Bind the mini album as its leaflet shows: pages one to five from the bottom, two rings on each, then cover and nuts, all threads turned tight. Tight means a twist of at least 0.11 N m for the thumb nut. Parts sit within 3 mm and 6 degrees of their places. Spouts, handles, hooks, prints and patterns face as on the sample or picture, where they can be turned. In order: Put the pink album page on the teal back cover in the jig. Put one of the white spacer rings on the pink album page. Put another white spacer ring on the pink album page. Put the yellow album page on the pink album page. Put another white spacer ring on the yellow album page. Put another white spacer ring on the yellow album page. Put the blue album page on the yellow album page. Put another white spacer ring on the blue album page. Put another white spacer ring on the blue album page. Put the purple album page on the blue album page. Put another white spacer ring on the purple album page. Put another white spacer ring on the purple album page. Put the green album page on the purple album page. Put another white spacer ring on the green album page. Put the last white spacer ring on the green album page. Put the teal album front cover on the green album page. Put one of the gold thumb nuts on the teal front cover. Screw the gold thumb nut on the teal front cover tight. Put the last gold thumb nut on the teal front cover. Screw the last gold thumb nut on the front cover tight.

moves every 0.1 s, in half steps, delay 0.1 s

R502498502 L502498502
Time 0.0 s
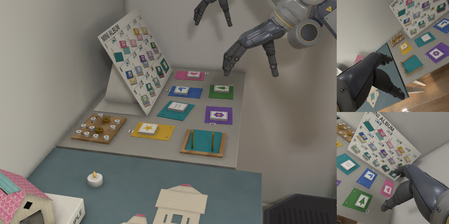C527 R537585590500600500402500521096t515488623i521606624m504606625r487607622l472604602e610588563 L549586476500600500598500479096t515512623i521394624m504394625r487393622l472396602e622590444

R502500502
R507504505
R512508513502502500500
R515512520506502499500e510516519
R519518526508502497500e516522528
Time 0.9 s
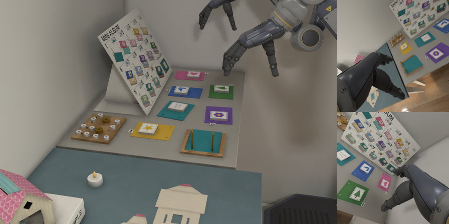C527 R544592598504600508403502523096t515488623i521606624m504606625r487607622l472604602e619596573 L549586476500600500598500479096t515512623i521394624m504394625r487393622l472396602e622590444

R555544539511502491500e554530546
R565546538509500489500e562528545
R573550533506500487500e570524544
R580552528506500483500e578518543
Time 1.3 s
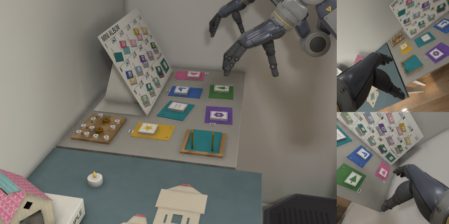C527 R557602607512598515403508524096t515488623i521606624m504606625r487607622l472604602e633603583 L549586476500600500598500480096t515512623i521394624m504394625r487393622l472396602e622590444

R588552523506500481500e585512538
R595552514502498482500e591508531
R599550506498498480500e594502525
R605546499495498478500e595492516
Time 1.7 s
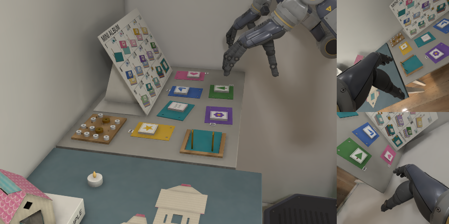C527 R577614611525595518405520523096t515488623i521606624m504606625r487607622l472604602e653604590 L549586476500600500598500480096t515512623i521394624m504394625r487393622l472396602e622590444

R605540489493498479500e598484508
R608536480489500479500e595478498
R605530471487500479500e590472491
R602522465485500480500e583466486
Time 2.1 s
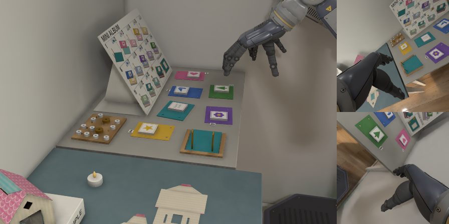C527 R601622608539591513409536521096t515488623i521606624m504606625r487607622l472604602e675599591 L549586476500600500598500480096t515512623i521394624m504394625r487393622l472396602e622590444

R598514460483502480500e576462480
R591508454482502482500e570460477
R583502451480502482500e561460474
R573496453480504484500e551460472
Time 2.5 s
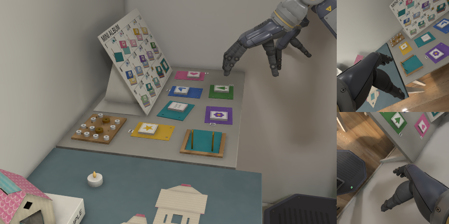C527 R622625598552585501415551516096t515488623i521606624m504606625r487607622l472604602e691590586 L549586476500600500598500480096t515512623i521394624m504394625r487393622l472396602e622590444

R563492454482504486500e545462472
R553490457484504488500e537466475
R544490464487504492500e530470478
R535490470487504494500e524474481
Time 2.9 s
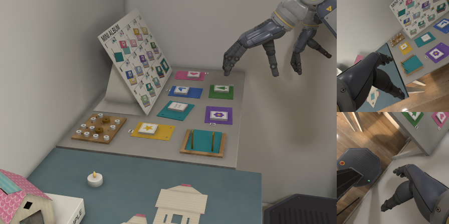C527 R635623587560579489421561511096t515488623i521606624m504606625r487607622l472604602e700582580 L549586476500600500598500480096t515512623i521394624m504394625r487393622l472396602e622590444

R525492477489504495500e516480484
R516494486493502495500e509488489
R509496493e503494496
Re502498500
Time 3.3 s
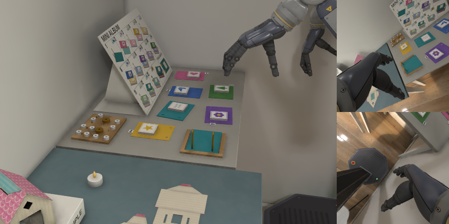C527 R640621582562576482424564509096t515488623i521606624m504606625r487607622l472604602e703579578 L549586476500600500598500479096t515512623i521394624m504394625r487393622l472396602e622589444

hold
hold
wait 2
Li499500500m500504500
Li498500500m500524497r500516501l500505502
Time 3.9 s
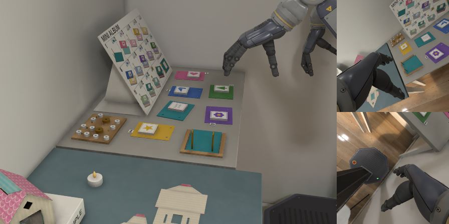C527 R640621582562576482424564509096t515488623i521606624m504606625r487607622l472604602e703579578 L549586476500600500598500480096t515512623i521394624m504394625r487393622l472396602e622590444

Li496500500m501551480r500544493l502529507
Li495500500m502556456r502563465l506558492
Lm502536456r503549448l507559464
Lm501513472r502521456l505535455
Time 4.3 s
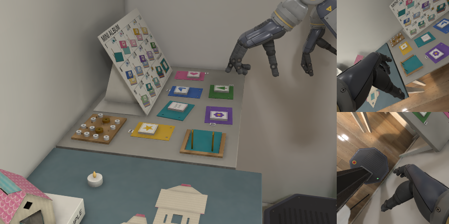C527 R640621582562576482424564509096t515488623i521606624m504606625r487607622l472604602e703579578 L549586476500600500598500480072t515512623i516395624m506454587r489457591l477452596e622590444

Lm501503491r501504479l501509468
Lm500501495l500500488
Lr500500498l501500498
Lr500500496l501500495 B507500500
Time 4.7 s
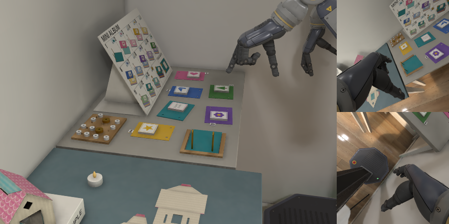C527 R640621582562576482424564509096t515488623i521606624m504606625r487607622l472604602e703579578 L549586476500600500598500480071t515512623i515396624m506456575r490460570l479462564e622590444

Lr500500498l501500498 B520500500
Lr500500498l500500498 B534500500
Lr500500499l500500499 B544500500
B548499500
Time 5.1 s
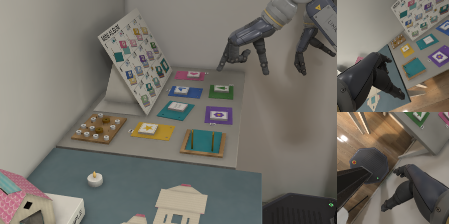C527 R628621585562576483424564509096t515488623i521606624m504606625r487607622l472604602e690579581 L537586478500600500598500480071t515512623i515396624m506456575r490460567l479461561e609589446

B545499500
B535500500
B521500500
hold
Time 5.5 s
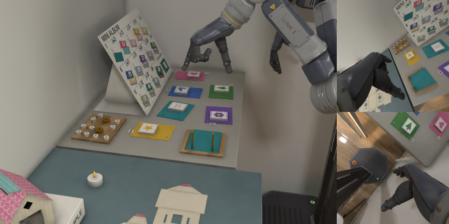C527 R611621589563576482424565508096t515488623i521606624m504606625r487607622l472604602e675578584 L519587482501600500598499479071t515512623i515396624m506456575r490460566l479461560e594590450

hold
hold
hold
hold
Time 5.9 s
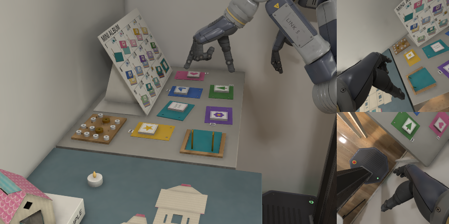C527 R613621588562576483424564509096t515488623i521606624m504606625r487607622l472604602e675579584 L522586482500600500598500480071t515512623i515396624m506456575r490460566l479461560e594590450

hold
hold
hold
hold
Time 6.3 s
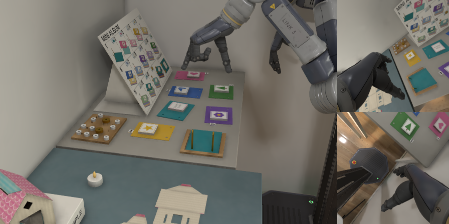C527 R612621588562576482424564509096t515488623i521606624m504606625r487607622l472604602e675579584 L521586482500600500598500480071t515512623i515396624m506456575r490460566l479461560e594590450

R502502502 L502500502
R500510502e500510500 L500510502e500510500
R500522500e500524500 L500522502e500524500
R502534500e500536500 L502534500e500536500
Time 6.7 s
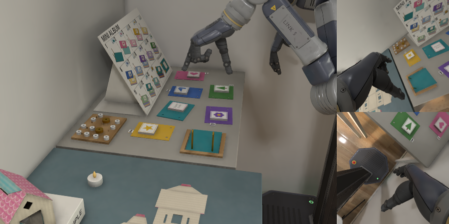C527 R612624588562576482424564509096t515488623i521606624m504606625r487607622l472604602e675581584 L521589482500600500598500480071t515512623i515396624m506456575r490460566l479461560e594592450

R502544500e502540500 L502544500e502544504
R502554502e502540500 L502554502e509550511
R502550502e502540500 L502548502e507546505
R500542502e500542500 L500540500e500540500
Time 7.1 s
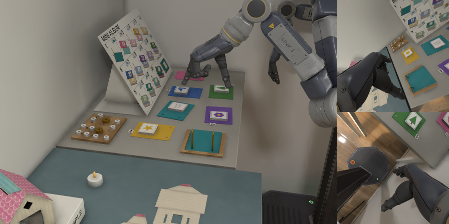C527 R612635588563576482424565508096t515488623i521606624m504606625r487607622l472604602e675590584 L521600482500600500598500480071t515512623i515396624m506456575r490460566l479461560e596602452

R500538500e500540500 L500536500e498540498
R500540500e500540500 L500538502e498540500
R502540500e500540500 L502540502e500540500
R502538502e500542500 L502538502e500540498
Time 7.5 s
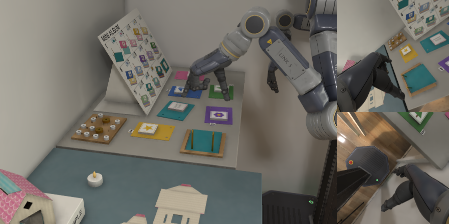C527 R612644588562576482424564508096t515488623i521606624m504606625r487607622l472604602e675599584 L521609482500600500598500480071t515512623i515396624m506456575r490460566l479461560e595611452

R502540502e500542500 L502538502e500540500
R500540502e500540500 L500540500e500540500
R500538500e500540500 L500538500e500538498
R500538500e500540500 L502536502e498538498
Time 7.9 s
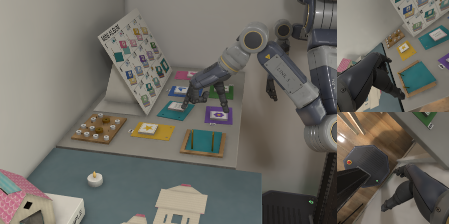C527 R612652588562576482424564508096t515488623i521606624m504606625r487607622l472604602e675608584 L521618482500600500598500480071t515512623i515396624m506456575r490460566l479461560e595620451

R500536500e500542500 L502534502e496538497
R502526502e498544500 L502526500e491532489
R502514502e498526500 L500512500e493516491
hold
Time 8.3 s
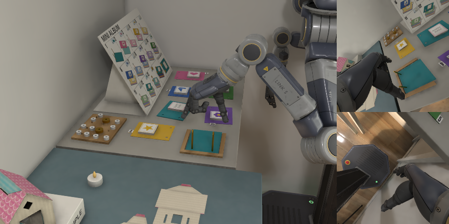C527 R612658588562576482424564509096t515488623i521606624m504606625r487607622l472604602e675616584 L521623482500600500598500480071t515512623i515396624m506456575r490460566l479461560e594627450

L502500502
hold
hold
L500498502
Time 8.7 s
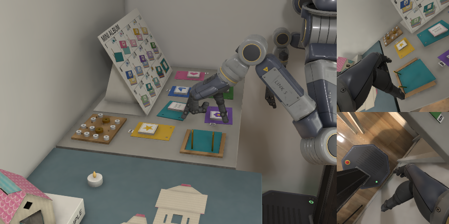C527 R612658588562576482424564509096t515488623i521606624m504606625r487607622l472604602e675616584 L521623482500600500598500480071t515512623i515396624m506456575r490460566l479461560e594627450

L497490508502500500500
L492484519504500500500t500496501i500504501
L479490545t500488501i500512501
L467500573504500500500t500489501i500512500
